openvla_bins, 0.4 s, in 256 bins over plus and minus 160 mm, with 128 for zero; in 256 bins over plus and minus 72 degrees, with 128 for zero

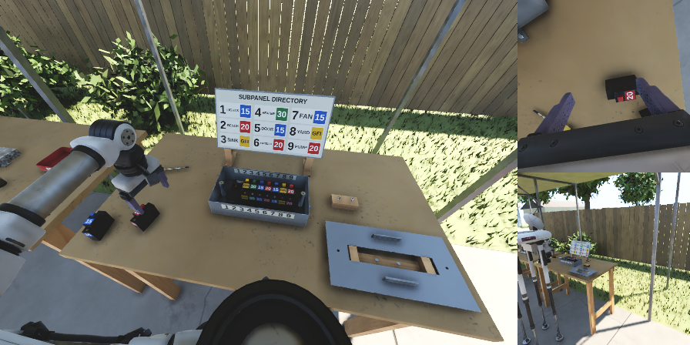R -324 72 576, -2 69 72, -37 67 -65, 96. Base. Head 10 46. Camera 585, 0 -70 -72

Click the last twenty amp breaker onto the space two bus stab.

91 137 122 127 130 127 224 128 128 128 128 128
